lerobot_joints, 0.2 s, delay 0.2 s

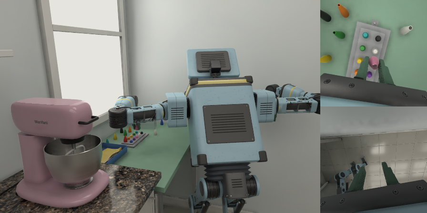R joints 118 109 -75 142 100 -97 48, 261 -434 116, 0 0 -100, -25 -97 0, 42. L joints 122 117 -87 133 94 -78 -7, 302 486 88, 25 -10 -96, -38 -93 0, 24. Torso joints 359. Base. Camera -1231 402 609, 97 -5 -24, -6 -100 -3
{"right_j1.pos": 118.2, "right_j2.pos": 108.9, "right_j3.pos": -75.4, "right_j4.pos": 141.7, "right_j5.pos": 100.3, "right_j6.pos": -97.4, "right_j7.pos": 47.8, "right_grip.pos": 38, "left_j1.pos": 121.6, "left_j2.pos": 117.0, "left_j3.pos": -86.9, "left_j4.pos": 132.6, "left_j5.pos": 94.4, "left_j6.pos": -78.1, "left_j7.pos": -6.8, "left_grip.pos": 22, "t1.pos": 359.1, "forward.pos": 0.0, "left.pos": 0.0, "turn_left.pos": 0.0}

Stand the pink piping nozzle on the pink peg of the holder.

{"right_j1.pos": 117.7, "right_j2.pos": 108.8, "right_j3.pos": -76.2, "right_j4.pos": 141.7, "right_j5.pos": 99.5, "right_j6.pos": -96.8, "right_j7.pos": 47.8, "right_grip.pos": 38, "left_j1.pos": 123.3, "left_j2.pos": 120.2, "left_j3.pos": -89.5, "left_j4.pos": 133.9, "left_j5.pos": 93.9, "left_j6.pos": -78.5, "left_j7.pos": -10.5, "left_grip.pos": 19, "t1.pos": 363.3, "forward.pos": 0.0, "left.pos": 0.0, "turn_left.pos": 0.0}
